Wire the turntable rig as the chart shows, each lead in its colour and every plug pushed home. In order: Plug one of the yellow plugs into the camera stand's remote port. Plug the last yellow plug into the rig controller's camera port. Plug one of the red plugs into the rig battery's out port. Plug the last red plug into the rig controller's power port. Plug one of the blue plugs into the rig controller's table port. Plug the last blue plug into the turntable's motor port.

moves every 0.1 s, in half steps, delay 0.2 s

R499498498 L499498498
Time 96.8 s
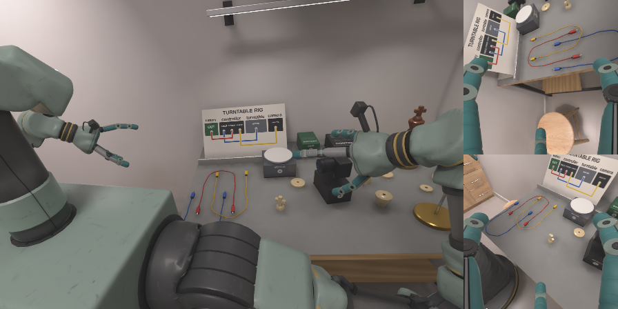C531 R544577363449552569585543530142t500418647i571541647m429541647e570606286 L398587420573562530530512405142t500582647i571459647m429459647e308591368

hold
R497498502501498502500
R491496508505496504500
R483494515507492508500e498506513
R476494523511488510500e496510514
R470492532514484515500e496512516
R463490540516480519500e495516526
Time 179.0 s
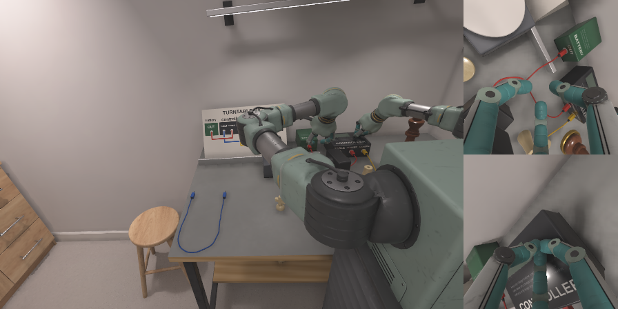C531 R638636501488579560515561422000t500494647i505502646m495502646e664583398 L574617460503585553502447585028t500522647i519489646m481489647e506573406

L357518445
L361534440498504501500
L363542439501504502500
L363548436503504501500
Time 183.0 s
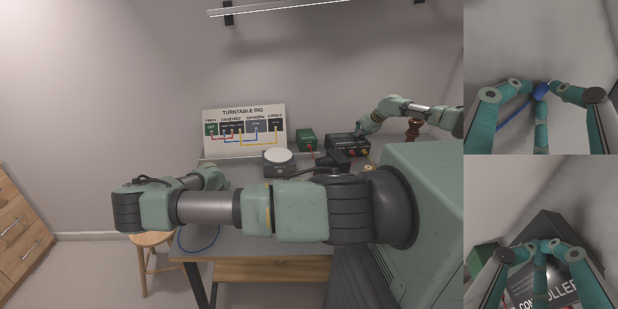C531 R638636501489579560515561422000t500494647i505502646m495502646e664583398 L474653428507581558509441581027t500522647i519490646m481490646e443576336

Lt500488500i491504501m509504501
Lt500496500i498500500m502500500
Lt500491496i488506494m512506494
Lt500484491i479511486m522511486
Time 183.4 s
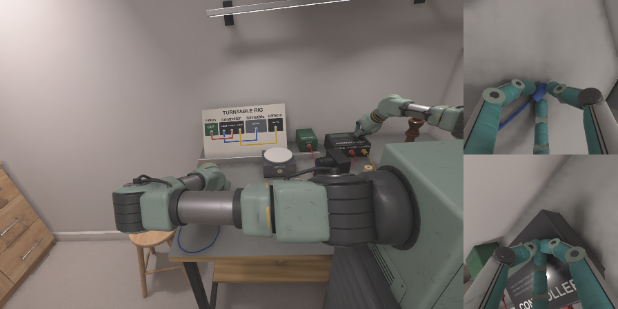C531 R638636500489579560515561422000t500494647i505502646m495502646e664583398 L474654429507581558509441580015t500515647i514493647m486493647e443577336

Lt500478487i472515480m528515480
L502496499t500482489m527513481
L501490497t500485491i473511482m527511481
L501480497i473510482m527510481
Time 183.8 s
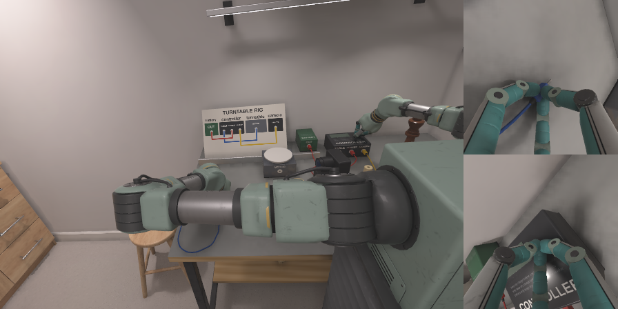C531 R638636501489579560515561422000t500494647i505502646m495502646e664583398 L474654429507581559509441580005t500508643i512497644m489498644e443577337

L501458497
L502442499t500489493i472510480m528510480
L503448501
L503466501
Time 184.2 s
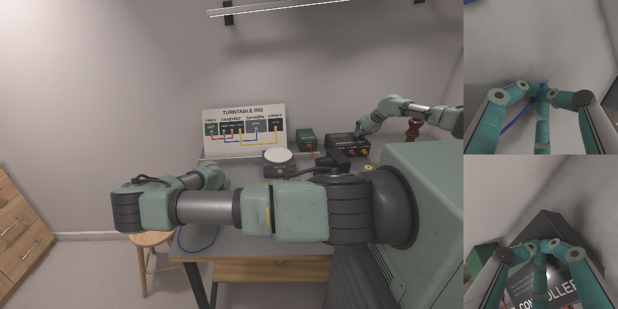C531 R638636501489579560515561422000t500494647i505502646m495502646e664583398 L473651429506581558509441580003t500505642i511497645m489497645e443576336

hold
Lt500490495i471509480m529509480
L502496499
hold
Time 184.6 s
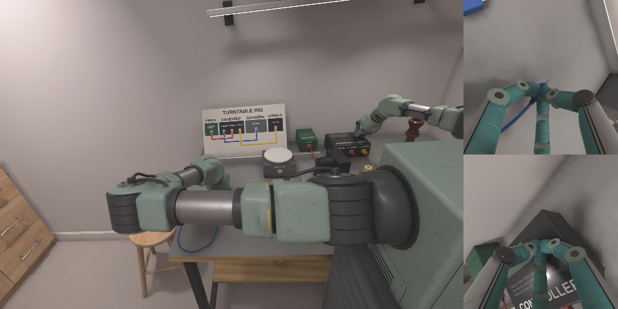C531 R638636501489579560515561422000t500494647i505502646m495502646e664583398 L474646429506581558509441580003t500505642i511497645m489497645e442574334

L504494500t500491495i470509479m530509479
L511478503498498501500
L521456508497498499500
L542430517496498498500t500493495i470509478m531509477
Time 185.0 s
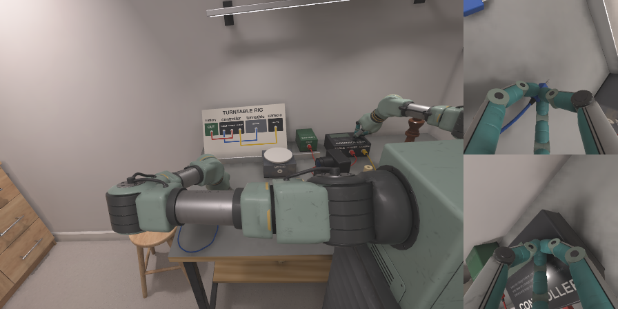C531 R638636501489579560515561422000t500494647i505502646m495502646e664583398 L474645429506581558509441580003t500505642i511496645m489496645e442574334

L562412526495496499500
L582402533t500493496m531509478
L597400539495498499500
L605400541t500494497e530504596
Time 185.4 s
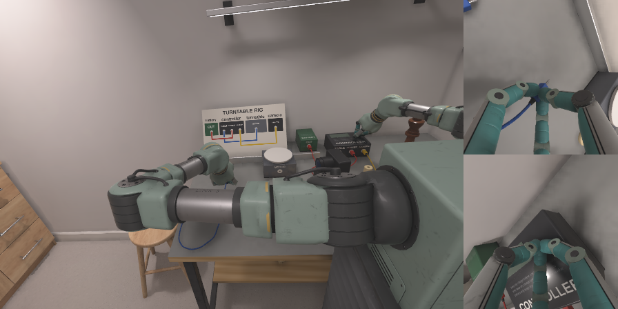C531 R638636501489579560515561422000t500494647i505502646m495502646e664583398 L480636431506582557507443582003t500505642i511496645m489496645e443574336

L612406541496500500500e540500609
L619412542e547490616
L625418543t500495497m531508477e557490622
L631428542499500503500i469508477e565486624
